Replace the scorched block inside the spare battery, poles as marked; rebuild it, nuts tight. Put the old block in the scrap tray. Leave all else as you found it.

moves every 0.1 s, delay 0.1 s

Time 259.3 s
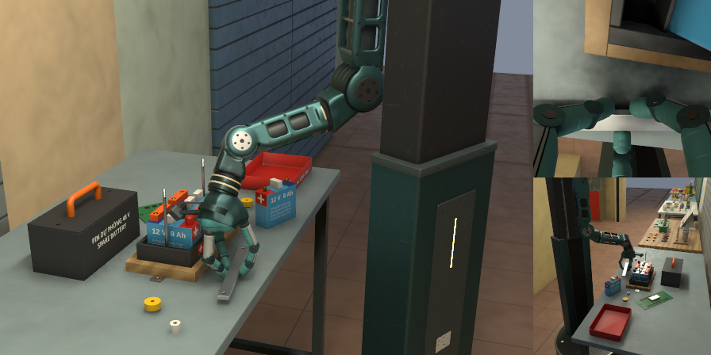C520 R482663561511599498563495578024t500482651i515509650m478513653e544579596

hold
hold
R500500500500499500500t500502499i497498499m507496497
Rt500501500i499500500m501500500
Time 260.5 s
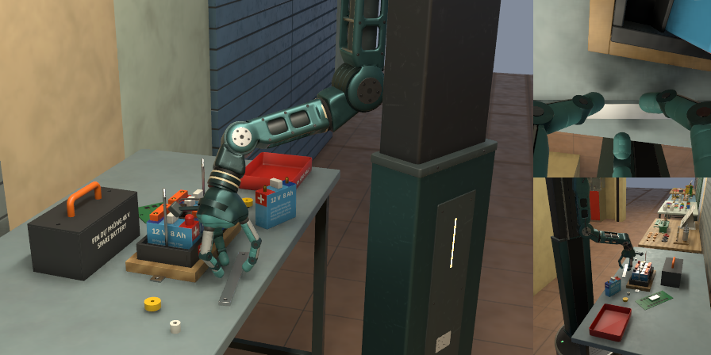C520 R481658561510599498562496578049t500468652i527515652m469518653e545579596

R499451517501504502500t500487500i512507501m491505500
R498451522501504502500t500493500
R493452527501504502500i503502500
R487456529501504501500
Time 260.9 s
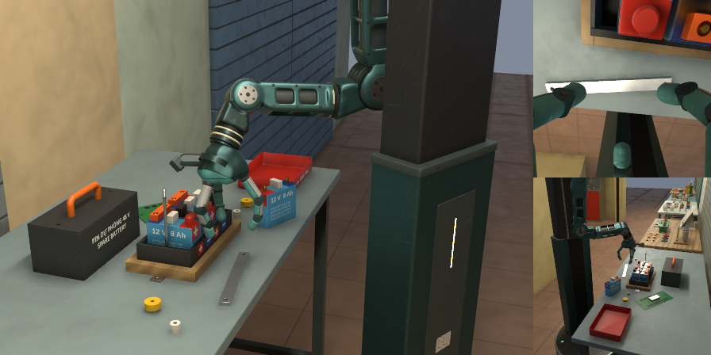C520 R480635570505600498567498574079t500452652i541524653m459524652e553579597

R479467531501504501500
R471479531501503501500
R461492527501503502500
R454502522502504502500
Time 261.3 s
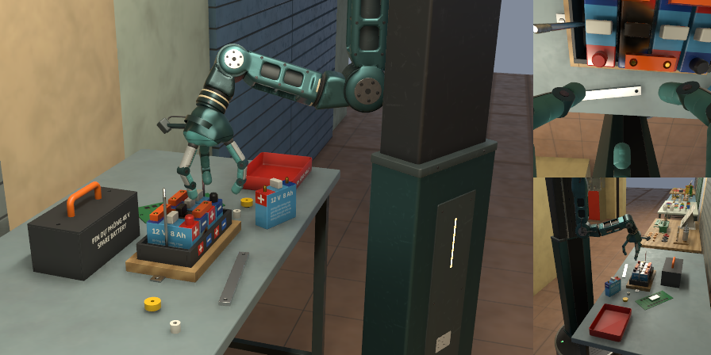C520 R468626583503600498571499570080t500452652i542524652m458524652e544579595

R453511511502504502500
R458517501501503502500
R473524497501502502500
R488528498500502502500
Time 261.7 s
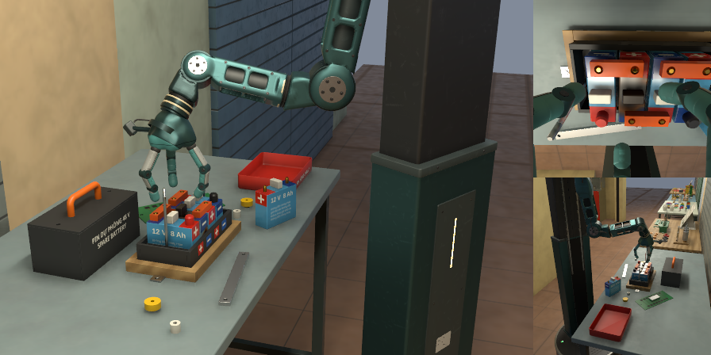C520 R451632585501600500574499567080t500452652i542524652m458524652e530578596

R497525499
R500518500
R501509500
hold
